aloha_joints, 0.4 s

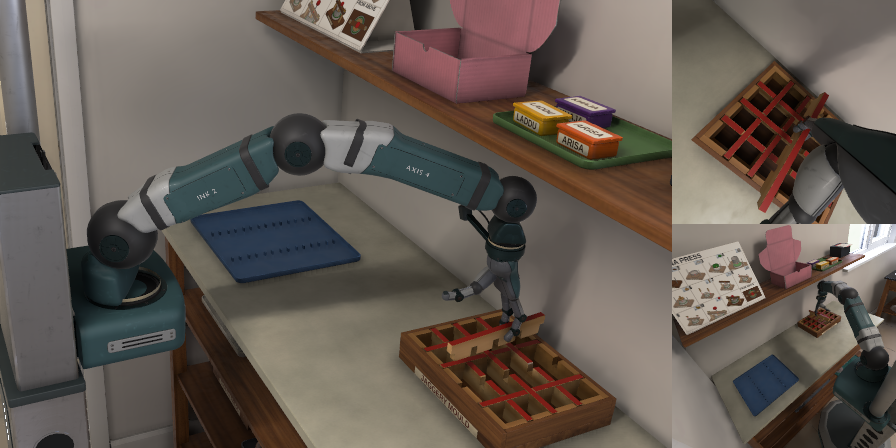R joints 28 53 55 73 -25, 592 -283 147, -61 4 -79, 79 -4 -61, 96, tips 15 -36 107, 23 130 107, 2 130 108. Torso joints 616. Base. Camera -215 -1279 908, 42 80 -42, 89 -45 5
[0.488, 0.917, 0.968, 1.266, -0.431, 1.00, 0.015, -0.036, 0.107, 0.023, 0.130, 0.107, 0.002, 0.130, 0.108, 0.616, 0.000, 0.000, 0.000]

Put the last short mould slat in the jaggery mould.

[0.532, 1.054, 0.727, 1.362, -0.390, 1.00, 0.016, -0.036, 0.106, -0.001, 0.129, 0.102, 0.023, 0.125, 0.109, 0.616, 0.000, 0.000, 0.000]
